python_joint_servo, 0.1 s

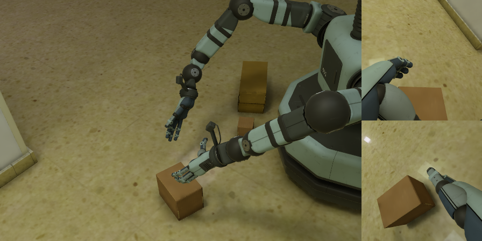R joints 110 8 9 76 -37 -16 62, 586 -16 215, -20 94 -29, 71 -6 -70, 25, tips 47 87 62, 22 121 81, 3 129 85, -15 119 85. L joints 128 35 20 109 -2 17 42, 586 155 257, 34 -83 -45, -72 -54 44, 81, tips 13 31 89, 18 -110 89, 4 -110 91, -10 -111 88. Torso joints 21. Camera 587 1029 1176, 1 -75 -66, -99 6 -8
right.servo_j([1.923, 0.144, 0.165, 1.324, -0.651, -0.275, 1.082])
right.gripper.move(0.025)
right.move_thumb(0.047, 0.087, 0.062)
right.move_index(0.022, 0.121, 0.081)
right.move_middle(0.003, 0.129, 0.085)
right.move_ring(-0.015, 0.119, 0.085)
left.servo_j([2.226, 0.610, 0.352, 1.908, -0.042, 0.293, 0.740])
left.gripper.move(0.081)
left.move_thumb(0.013, 0.031, 0.089)
left.move_index(0.018, -0.110, 0.089)
left.move_middle(0.004, -0.110, 0.091)
left.move_ring(-0.010, -0.111, 0.088)
torso.move(0.021)

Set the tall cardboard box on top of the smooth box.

right.servo_j([1.894, 0.110, 0.194, 1.250, -0.624, -0.299, 1.119])
right.gripper.move(0.024)
right.move_index(0.022, 0.120, 0.082)
right.move_ring(-0.015, 0.121, 0.082)
left.servo_j([2.224, 0.710, 0.341, 1.960, -0.099, 0.283, 0.771])
left.move_index(0.018, -0.110, 0.090)
left.move_ring(-0.010, -0.110, 0.088)
